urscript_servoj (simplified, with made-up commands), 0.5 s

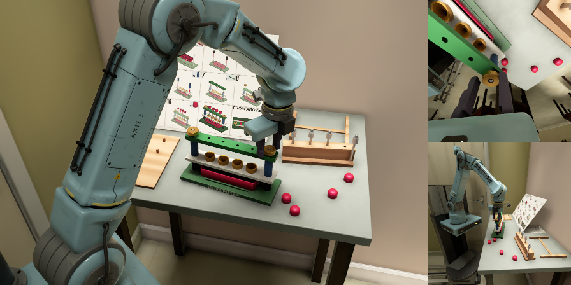R joints -5 28 -5 104 -12 57 81, 549 15 147, 0 0 -100, 99 -12 0, 36. Torso joints 523. Base. Camera -27 -457 736, 50 60 -62, 75 -66 -3
servoj([-0.0877, 0.4848, -0.0788, 1.8150, -0.2133, 0.9884, 1.4174])
rq_move(128)
set_torso([0.523])
set_base([0.000, 0.000, 0.0000])

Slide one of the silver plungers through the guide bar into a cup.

servoj([-0.0756, 0.4650, -0.0669, 1.7421, -0.2693, 1.0965, 1.3106])
set_base([0.000, 0.000, 0.0001])
